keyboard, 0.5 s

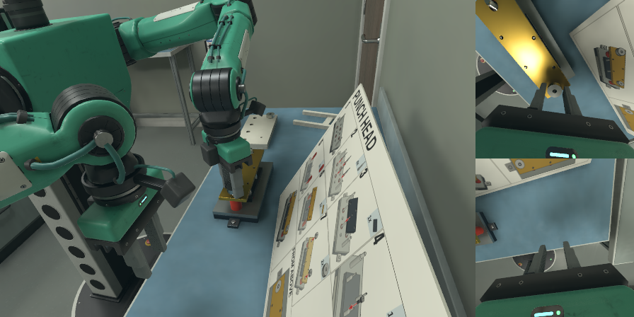R -166 321 272, -1 100 0, -27 -1 -96, 35. L -59 374 479, 0 100 -1, 51 -1 -86, 34. Base. Camera 454, -7 54 84, 99 13 0

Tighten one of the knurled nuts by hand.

L> e7 x17
